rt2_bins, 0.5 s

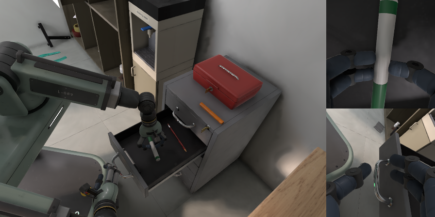R 348 28 130, -37 81 -45, 55 58 60, 24, tips 0 -21 146, 12 20 147, -12 20 147. L 483 217 35, 14 -13 -98, -85 -52 -5, 14, tips 0 17 129, 12 -13 131, -12 -14 130. Camera 559 -245 810, -7 66 -74, 99 15 5

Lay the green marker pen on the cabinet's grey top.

0 128 128 128 128 128 128 207 128 128 128 128 128 128 128 128 128 132 144 214 127 137 140 255 128 128 128 128 128 128 128 128 128
